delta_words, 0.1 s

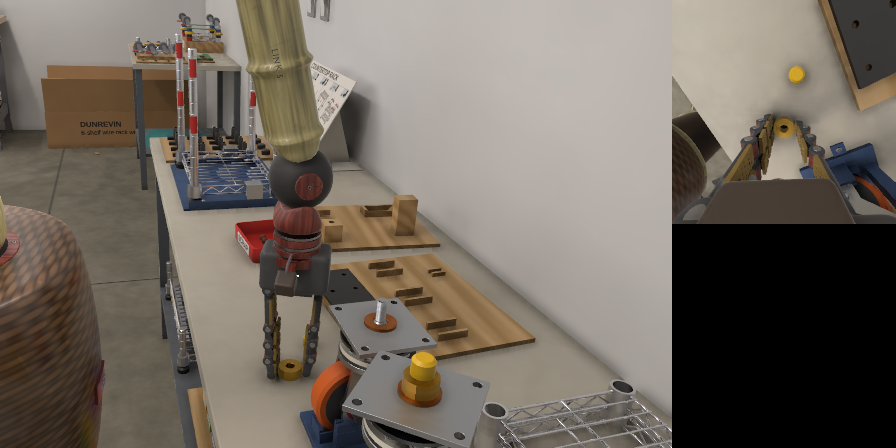R -30 518 744, -1 100 0, 100 1 -6, 32. Base. Camera 542, 3 38 93, 100 -7 0

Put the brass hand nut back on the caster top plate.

R up 6 tipaway 0 close 7 B500500500
